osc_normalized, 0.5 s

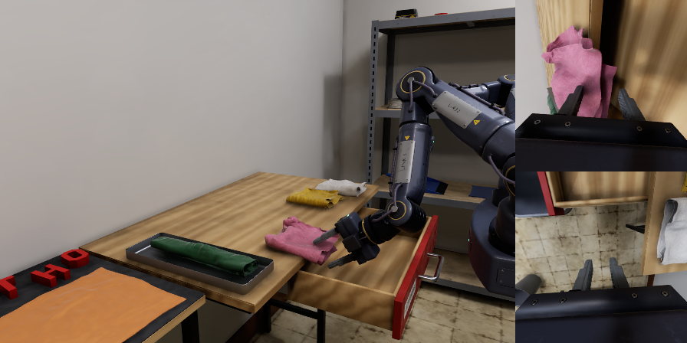R 387 -327 898, 8 0 -100, 100 2 8, 28. L 483 196 788, 82 2 -58, -57 -1 -82, 58. Base. Camera 147 1035 1219, 52 -82 -24, -85 -53 -3

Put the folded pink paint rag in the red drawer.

[0.000, 0.000, 0.000, 0.000, 0.000, 0.000, 0.50, 0.025, -0.001, 0.077, 0.004, 0.002, 0.001, 0.09, 0.000, 0.000, 0.000]
